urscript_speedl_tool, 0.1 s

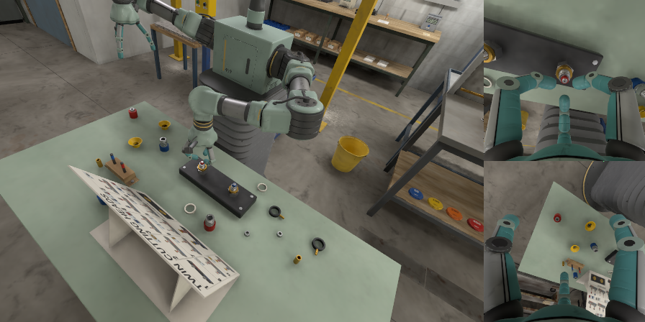R -390 375 942, 0 100 0, 80 0 -60, 142, tips 0 -82 147, 71 41 147, -71 41 147. L -64 586 572, 0 100 0, -99 0 -15, 29, tips 0 22 132, 20 -11 132, -19 -11 133. Base. Camera 685, 10 71 70, 99 -13 0

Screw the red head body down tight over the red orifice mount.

speedl(in_tool([0.000, 0.000, 0.000, 0.00, 0.00, 0.00]), a=5) # right
rq_move(0) # right
set_thumb([0.000, 0.000, 0.000]) # right
set_index([0.000, 0.000, 0.000]) # right
set_middle([0.000, 0.000, 0.000]) # right
speedl(in_tool([0.000, 0.000, 0.000, 0.00, 0.00, 0.00]), a=5) # left
rq_move(203) # left
set_thumb([0.000, 0.000, 0.000]) # left
set_index([0.000, 0.000, 0.000]) # left
set_middle([0.000, 0.000, 0.000]) # left
set_base([0.000, 0.000, 0.00])
